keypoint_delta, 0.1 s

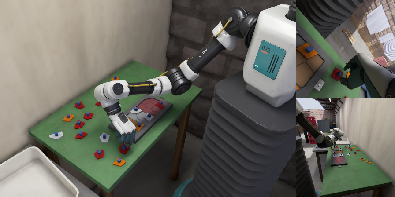R -69 822 702, -13 97 -21, 86 0 -51, 11, tips 15 28 124, 15 65 126, 6 43 74, -10 40 66, -21 39 60. Base. Camera 1726, 2 64 77, 100 -3 0

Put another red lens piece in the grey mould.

R501500501495499503503500498t500500500i500500500m500500500l500500500 B500500500
